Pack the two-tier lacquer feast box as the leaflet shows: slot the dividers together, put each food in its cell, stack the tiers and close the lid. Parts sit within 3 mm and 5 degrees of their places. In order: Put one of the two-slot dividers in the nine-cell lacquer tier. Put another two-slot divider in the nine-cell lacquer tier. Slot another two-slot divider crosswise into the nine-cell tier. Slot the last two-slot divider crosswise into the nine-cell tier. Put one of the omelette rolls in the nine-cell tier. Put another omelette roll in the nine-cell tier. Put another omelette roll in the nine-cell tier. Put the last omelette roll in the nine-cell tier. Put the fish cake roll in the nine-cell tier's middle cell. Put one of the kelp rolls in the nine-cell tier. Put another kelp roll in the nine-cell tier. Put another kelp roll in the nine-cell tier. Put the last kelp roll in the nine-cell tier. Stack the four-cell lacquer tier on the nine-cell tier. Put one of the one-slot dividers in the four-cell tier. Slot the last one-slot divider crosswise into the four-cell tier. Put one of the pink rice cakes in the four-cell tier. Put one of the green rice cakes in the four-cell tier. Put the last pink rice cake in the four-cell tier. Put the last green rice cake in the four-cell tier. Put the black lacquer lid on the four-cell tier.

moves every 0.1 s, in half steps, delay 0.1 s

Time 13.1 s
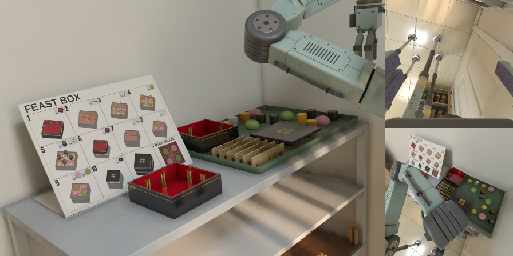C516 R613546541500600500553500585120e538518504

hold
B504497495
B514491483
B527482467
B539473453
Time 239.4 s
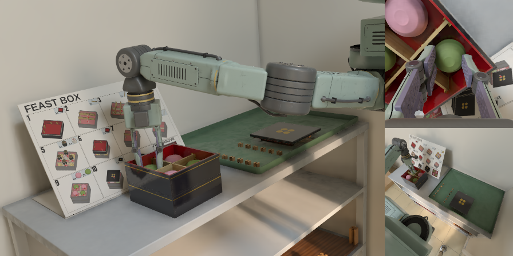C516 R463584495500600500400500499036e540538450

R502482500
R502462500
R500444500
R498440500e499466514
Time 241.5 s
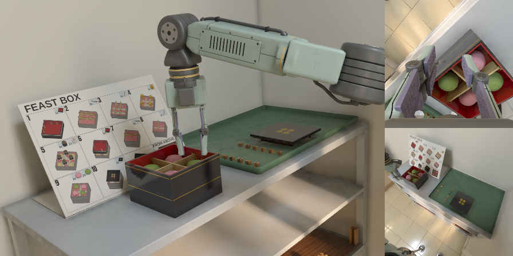C516 R494569468500600500400500499037e570530426

B441494500
B448495500
B456496500
B468497501
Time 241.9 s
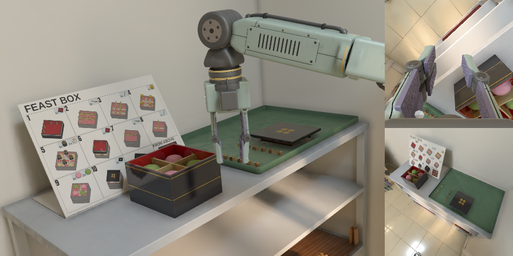C516 R513569452500600500400500499037e590530410

B479498501
hold
hold
hold
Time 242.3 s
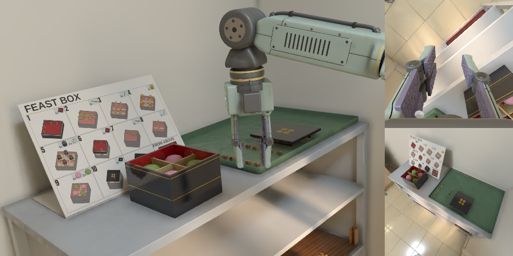C516 R521569445500600500400500498037e597530403

hold
hold
hold
hold
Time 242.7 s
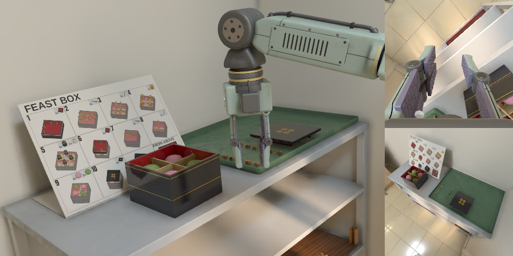C516 R520569445500600500400500498037e597530403

R506504520500504506487
R512506543501508512500
R520510567499512518500
R525512578500514520500e509502489
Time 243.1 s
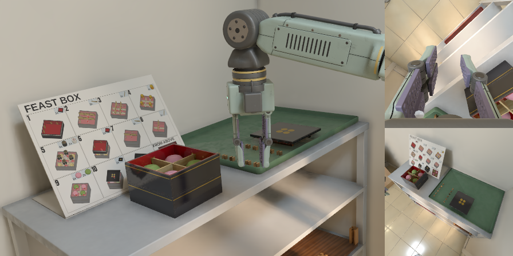C516 R521570449496600500400496501029e598531402

R531514590502516524500e509502489
R536514597504518526500e507506489
R545516603506520528500e503510492
R546516599506518528500e502506496
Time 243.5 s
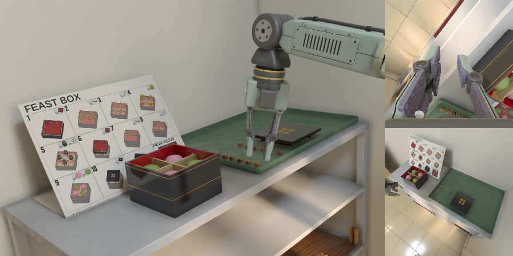C516 R527573468479598502403479512024e599531400

R548518596506518528500e498506500
R552518598508520527500e493508507
R552516594508520525500e489510509
R554516596510520525500e485508513
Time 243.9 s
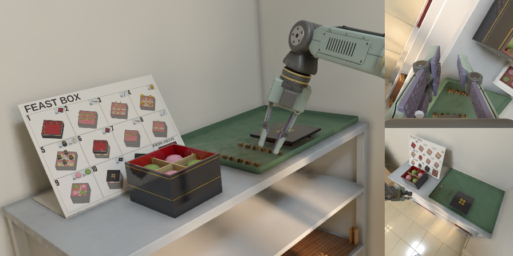C516 R537576488461591510412459524024e598532400

R556518596510520525500e480508520
R556518594512518525500e476510524
R560518595512520525500e471512533
R560516593512520525500e465518541
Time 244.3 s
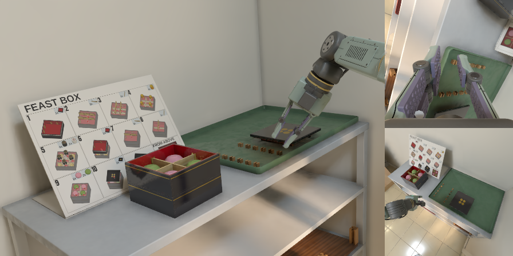C516 R549580508446582522425442532024e594534405

R560516593514520525500e454558548
R560518591514518523500e445602559
R562518593516520523500e446632573
R562518593516520525500e457638582
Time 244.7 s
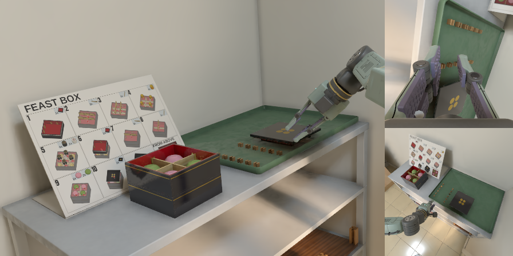C516 R561583527437568537441427535024e585545415

R560516589518518525500e475634588
R562522591518518523500e489640591
R562522589518518523500e507636584
R559532583518518521500e524636570
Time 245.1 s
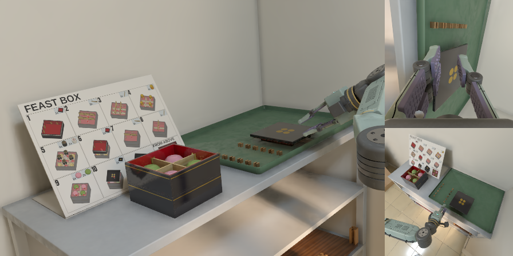C516 R574586547433552554459414532024e578573434

R548536570518516519500e540628547
R536540553513514515500e550614522
R520540528509508509500e550592502
R507536509e545568490
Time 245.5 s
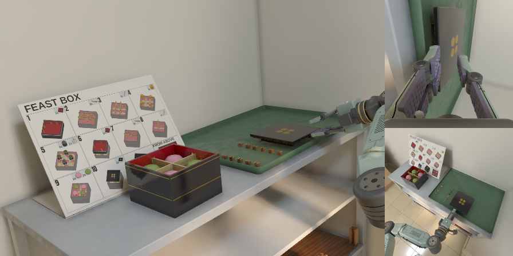C516 R584594561434537566474407526024e585599445

R498522500e525536488
Re509512493
R500502500
hold
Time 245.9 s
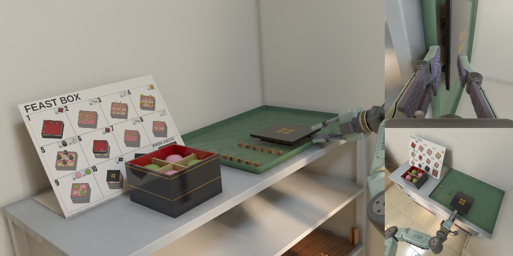C516 R585599563435534567476406524024e592609444

hold
R493504509e504510504
R487508517e511520511
R486512521e515524515
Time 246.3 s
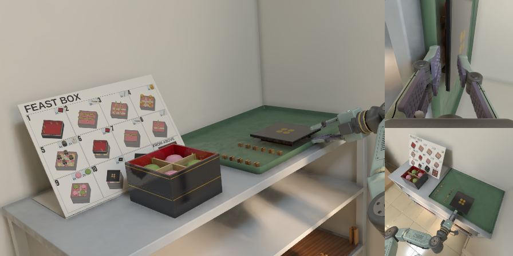C516 R585599564435534567476406524023e592609444

R484516523e515522515
R480514524
R478512524
R478508522
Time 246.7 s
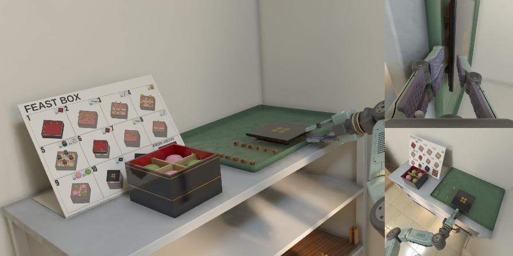C516 R582601568435534567476406524022e594613447

R482506522500500500500
R482504522500500502475
hold
hold
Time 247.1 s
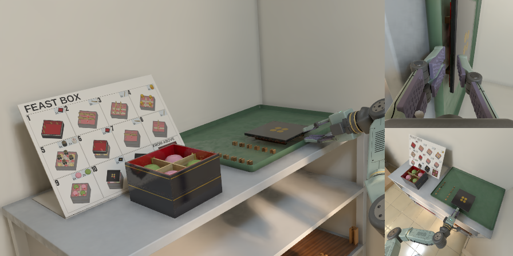C516 R581601569435536567475407526021e594613448

hold
hold
hold
hold
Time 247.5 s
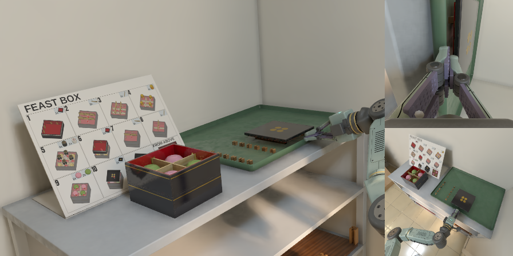C516 R581602568435537566475407527000e594613448

hold
R495500506
R504496496504500502500e501502490
R504484496496500494500e487486511
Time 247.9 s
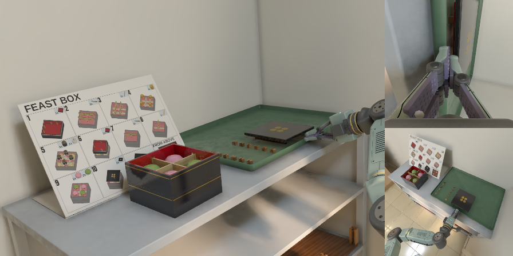C516 R581602568435536566475407526000e594613448

R498468502485500485524e471468539
R489468515478500480500e463458557
R482476524480500480500e467456559
R486486519487500487500
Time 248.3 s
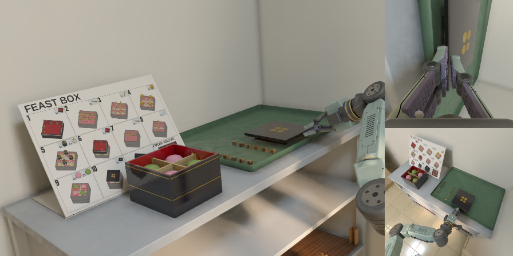C516 R580596570439550562465413536008e590608455

hold
hold
hold
hold
hold
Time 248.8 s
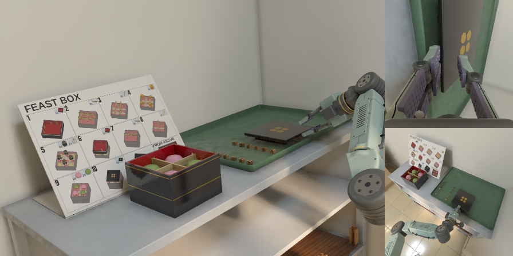C516 R579595571441555560462416539024e587604460

R500500502
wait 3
R493506507500502500500
R487512511
R483514513500502500500
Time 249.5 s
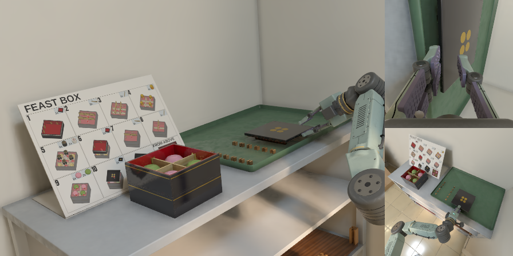C516 R578595572442555560462416539024e587604460

R485512515502502502500
R483508517504502504500
R485504517506502505500e502502498
R483502517506500505500e500500498
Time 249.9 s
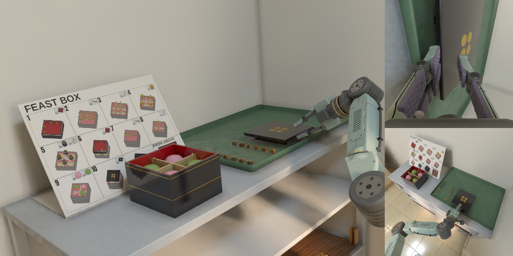C516 R575598575442553562464415539024e588605460

R483502517507500507500e502502498
R483500517507500507500e504506500
R485500515506500505500e504506500
R491500509504500504500e502504500
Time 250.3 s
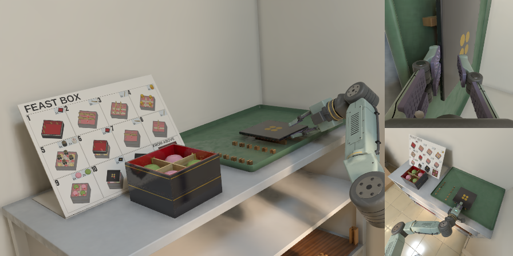C516 R571598579439547564468412535024e588606460

hold
hold
hold
R502502498502502502500
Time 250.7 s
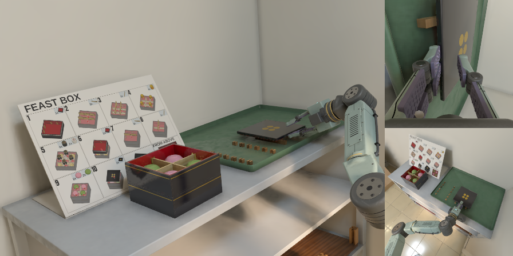C516 R570598580439545565469411533024e588606460

R502504496504502502500
R502508496
R500510500
R497512506
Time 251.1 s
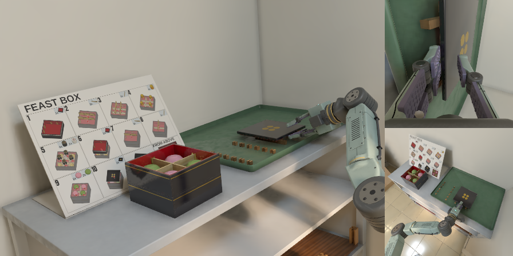C516 R570599579439544566470410532024e589608458

R491510511
R491508511
R491504509
R493502507
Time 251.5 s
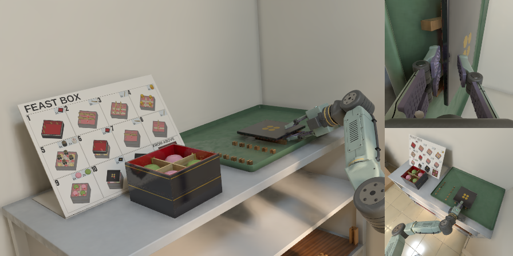C516 R569601581439544566470410532024e590609459

R495500506e494492502
R496500504
hold
hold
